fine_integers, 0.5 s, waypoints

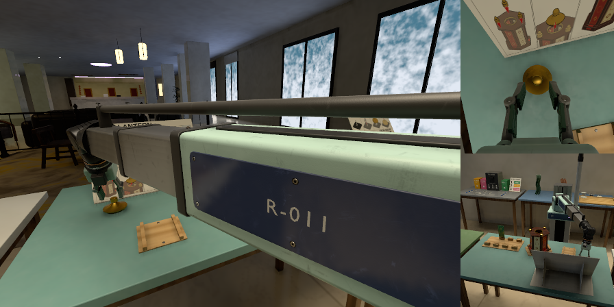R 839 288 67, 43 -7 -90, -17 -98 0, 44. Camera 102 209 365, 87 -42 -26, -43 -90 -2
83857,28762,6698,30140,-2637,6965,4371

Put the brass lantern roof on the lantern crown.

84967,28570,4529,30130,-2686,6954,1276
